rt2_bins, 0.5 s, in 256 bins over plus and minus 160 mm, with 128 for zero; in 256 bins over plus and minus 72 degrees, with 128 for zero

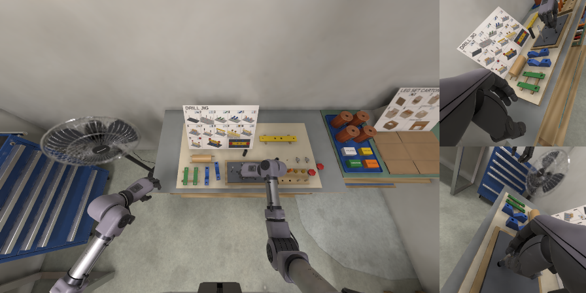R 407 -141 79, -1 8 -100, 17 98 8, 0, tips 14 40 124, 21 58 126, 5 50 123, -12 42 56, -28 40 51. L 310 320 187, 0 0 -100, -82 57 0, 39, tips 15 -20 125, 23 -74 125, 5 -75 125, -13 -75 122, -34 -75 110. Base. Head 0 66. Camera 220 0 928, 41 0 -91, 0 -100 0

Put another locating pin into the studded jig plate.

0 128 128 122 128 128 128 255 128 128 128 128 128 128 128 128 128 128 128 128 128 128 128 128 128 128 128 128 128 149 128 128 128 128 128 128 128 128 128 128 128 128 128 128 128 128 128 128 128 128
